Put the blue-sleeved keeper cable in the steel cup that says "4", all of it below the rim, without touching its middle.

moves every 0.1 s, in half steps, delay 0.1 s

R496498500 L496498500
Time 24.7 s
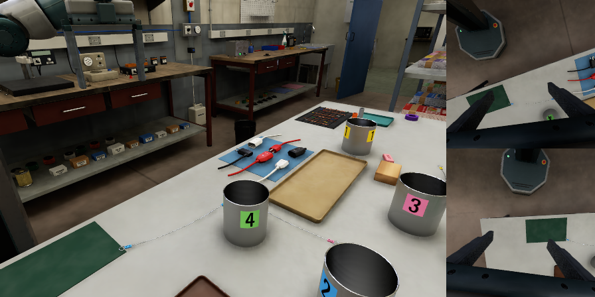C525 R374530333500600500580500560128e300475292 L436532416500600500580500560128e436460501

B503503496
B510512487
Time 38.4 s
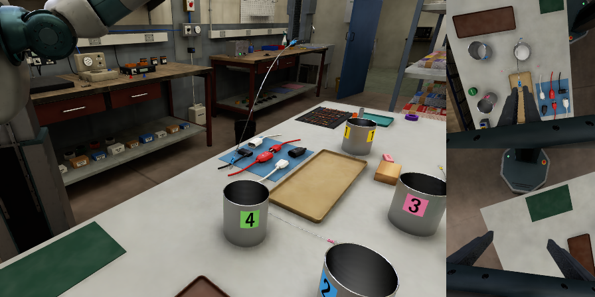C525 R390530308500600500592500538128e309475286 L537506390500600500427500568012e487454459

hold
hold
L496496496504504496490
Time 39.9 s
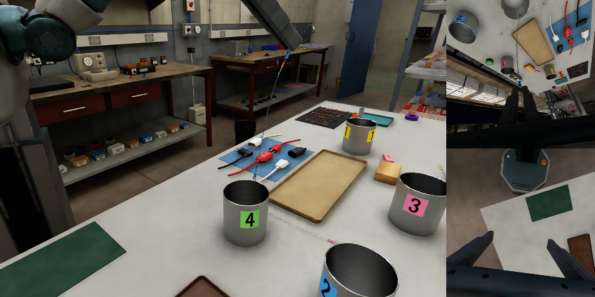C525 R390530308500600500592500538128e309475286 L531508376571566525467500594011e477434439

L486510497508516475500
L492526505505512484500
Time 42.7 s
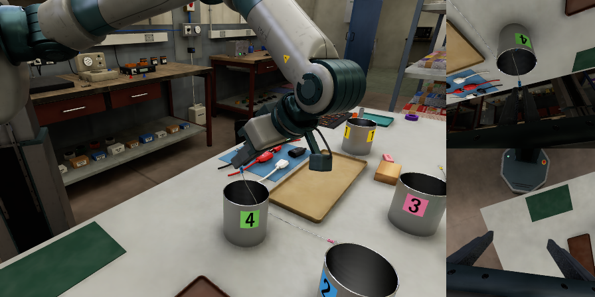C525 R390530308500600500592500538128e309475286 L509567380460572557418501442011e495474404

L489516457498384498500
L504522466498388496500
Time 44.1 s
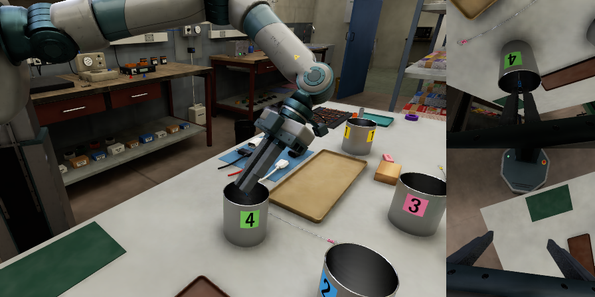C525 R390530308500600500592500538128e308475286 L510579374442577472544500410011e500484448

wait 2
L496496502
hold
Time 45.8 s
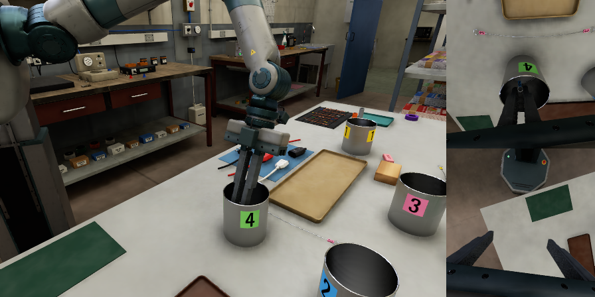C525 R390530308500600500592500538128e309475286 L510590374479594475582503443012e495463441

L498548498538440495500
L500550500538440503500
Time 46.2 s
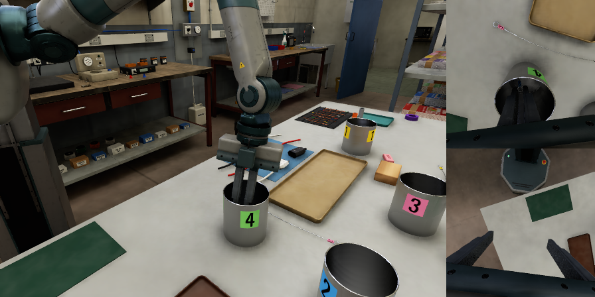C525 R390530307500600500592500538128e309475286 L510598373487599490596510474012e491457416

L496542504521466513500
L496538506515472511500
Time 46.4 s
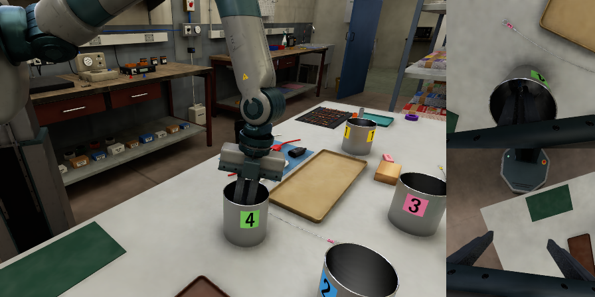C525 R390530308500600500592500538128e309475286 L510603374485599496598515487012e491460408

L496528506511480509500
L496520506506490506500
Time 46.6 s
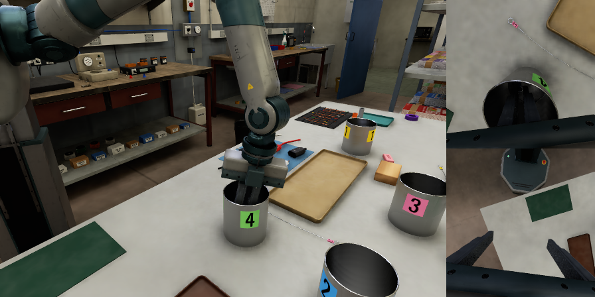C525 R390530308500600500592500538128e309475286 L510605374482598498598518494012e491464404

L497510508504510504500
L497502510502530502510
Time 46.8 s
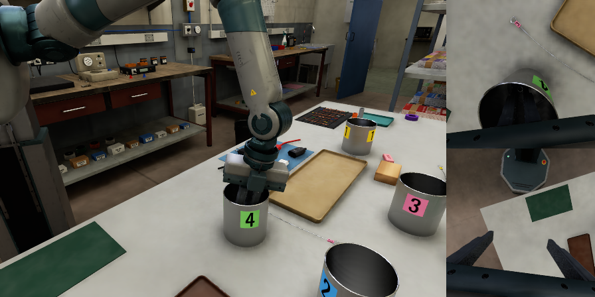C525 R390530308500600500592500538128e309475286 L510607374480598500598520498012e492466403

L499500514500552500509
L501498514500564500500
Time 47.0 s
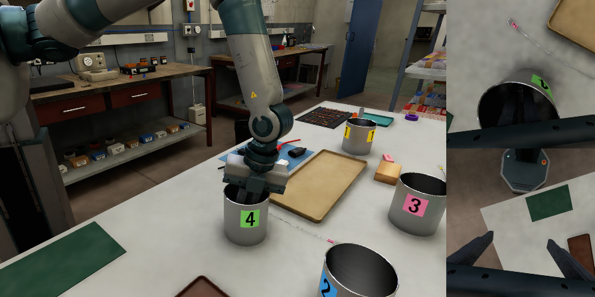C525 R390530308500600500592500538128e309475286 L510608375479598502597521490022e492467402

L503498514500566500500e504512496
L503496510500560498500e502508496
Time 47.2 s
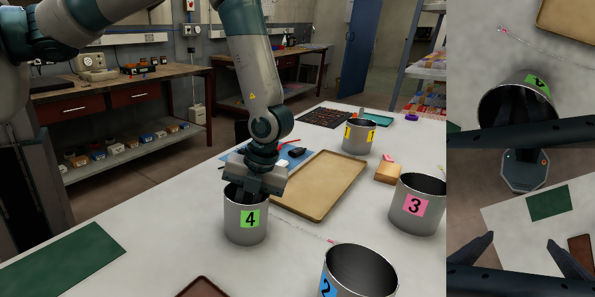C525 R390530308500600500592500538128e309475286 L510608376480598506594521472021e492468402

L500496506498542494500
L498498502495524488500
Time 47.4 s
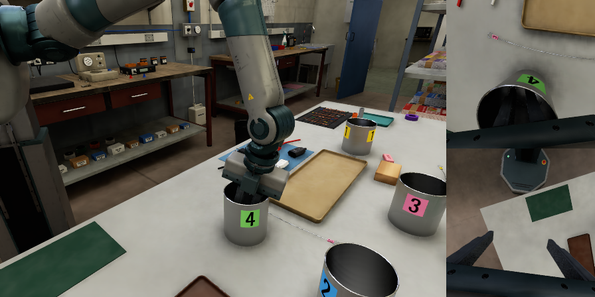C525 R390530308500600500592500538128e309475286 L510608377482598509588520457021e492468402

L498498498491510481500
L496498494486504475500
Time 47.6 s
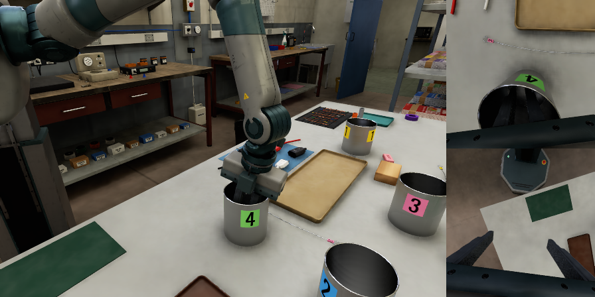C525 R390530308500600500592500538128e309475286 L511608377484598509586518452021e492467402

L496498494486502477500
L496496494489500481500
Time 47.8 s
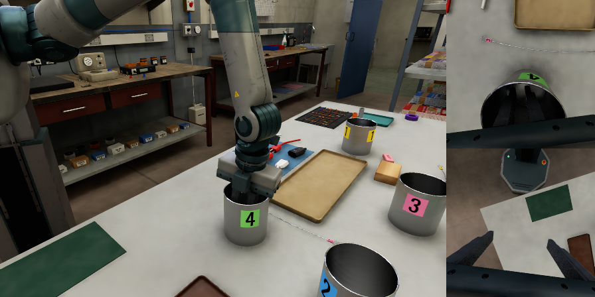C525 R390530308500600500592500538128e309475286 L510608376492600505586509450021e491464401

hold
hold
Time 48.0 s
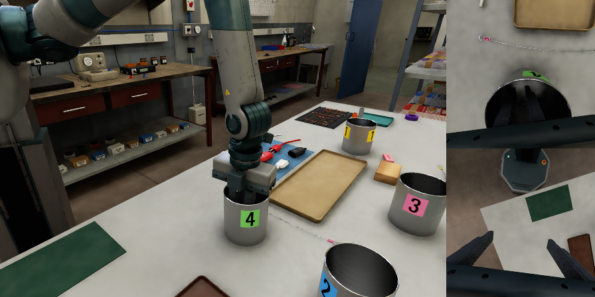C525 R390530308500600500592500538128e309475286 L510608376497600502587503450021e489462399

hold
hold
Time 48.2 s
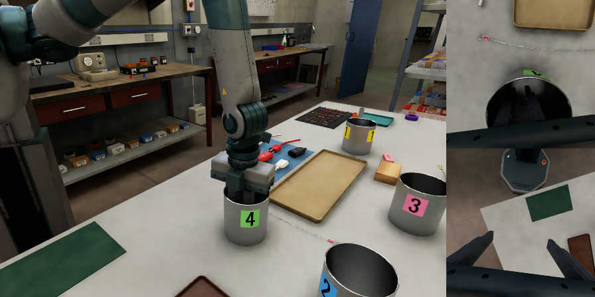C525 R390530308500600500592500538128e309475286 L510608376499600501587502450021e488461398

hold
hold
hold
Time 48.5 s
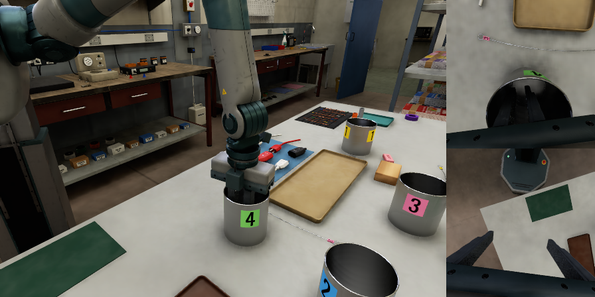C525 R390530308500600500592500538128e309475286 L510608376499600501587502450021e488461398

L498500500
hold
hold
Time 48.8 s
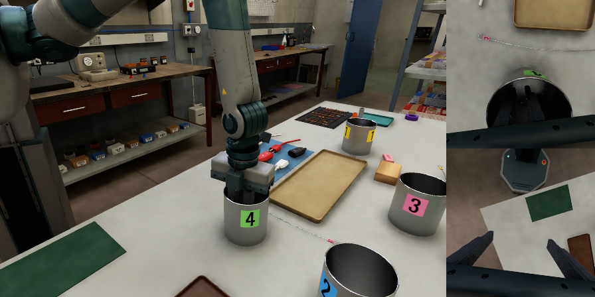C525 R390530308500600500592500538128e309475286 L510608376499600501587502450021e488461398

hold
hold
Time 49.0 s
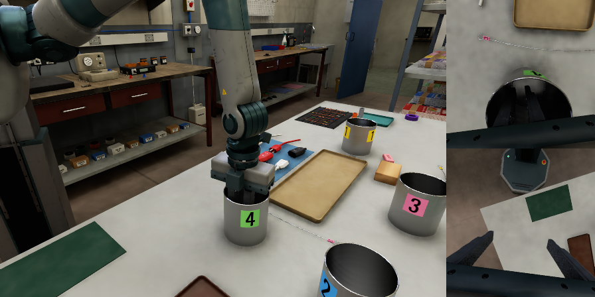C525 R390530308500600500592500538128e309475286 L510608376499600501587502450021e488461398

L502482500498500498500
L508458497
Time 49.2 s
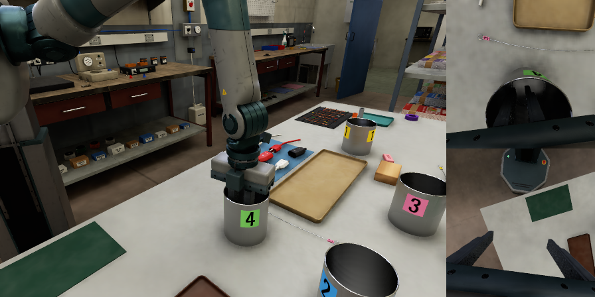C525 R390530308500600500592500538128e309475286 L510608376498600501587502450021e488461398

L512416497498500496500
L514376495
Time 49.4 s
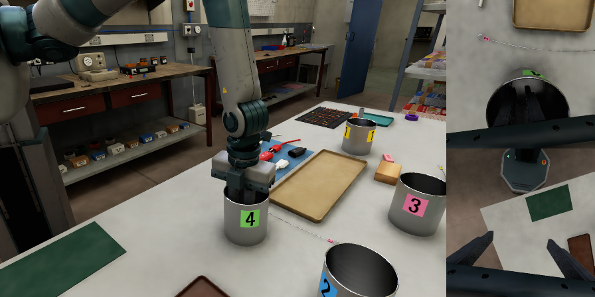C525 R390530308500600500592500538128e309475286 L511607376499600501587502450021e488460398

L510346497498500498500e467402577
L506332500e472408610
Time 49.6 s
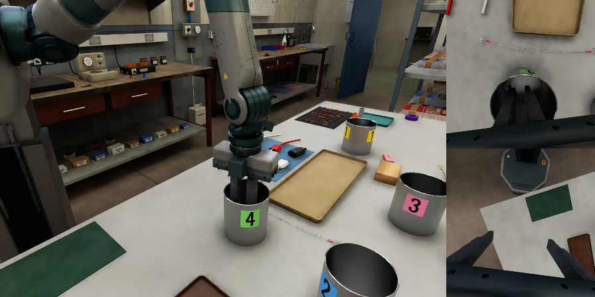C525 R390530308500600500592500538128e309475286 L512598375500600500587500450021e485453401

L502330502e480426636
L502338504e486448639
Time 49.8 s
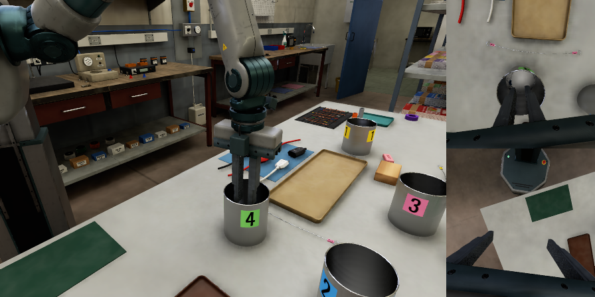C525 R390530308500600500592500538128e309475286 L513585375500600499587500450021e483445409

L500368504e495472619
L500402504e500490588
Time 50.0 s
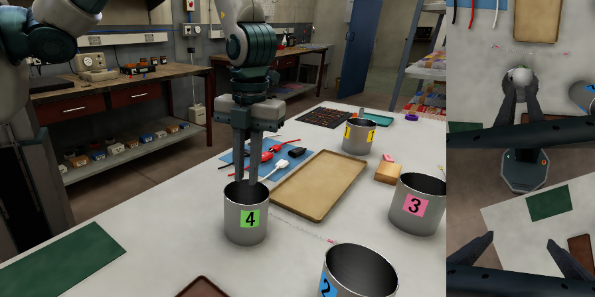C525 R390530308500600500592500538128e309475286 L513572375500600499587499450021e481439421

L498442502e504502550
Le504506522
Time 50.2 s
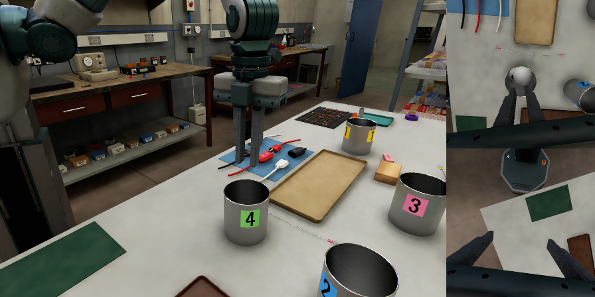C525 R390530308500600500592500538128e309475286 L513563375500600499587499450021e480437430

hold
hold
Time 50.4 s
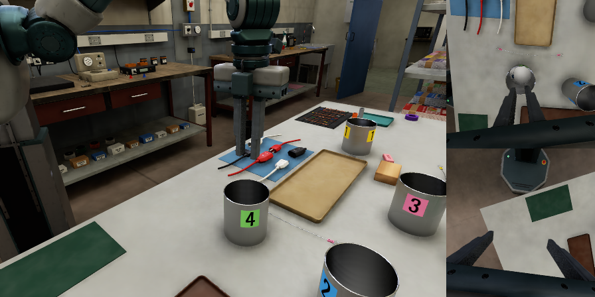C525 R390530308500600500592500538128e309475286 L513560375500600499587500450021e480438433

hold
hold
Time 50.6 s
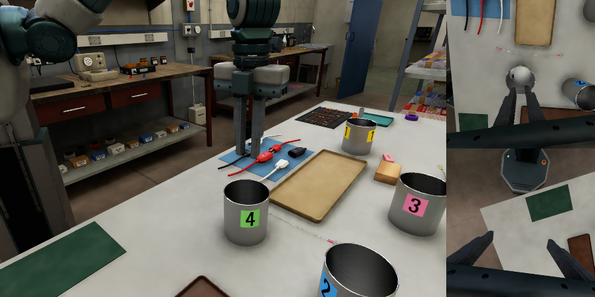C525 R390530308500600500592500538128e309475286 L513560375500600499587500450021e480438433

hold
hold
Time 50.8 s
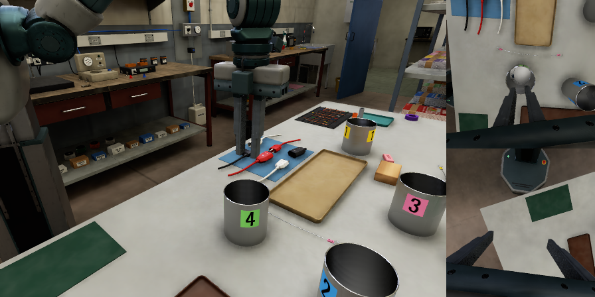C525 R390530308500600500592500538128e309475286 L513560375500600499587500450021e480438433

hold
hold
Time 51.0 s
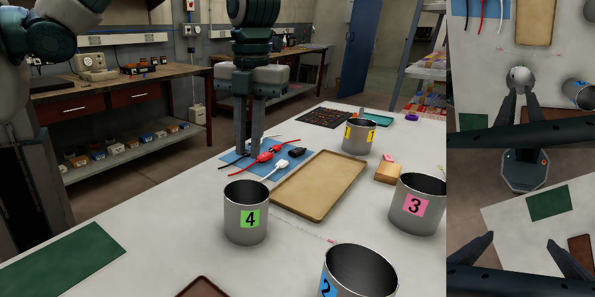C525 R390530308500600500592500538128e309475286 L513560375500600499587500450021e480438433

hold
hold
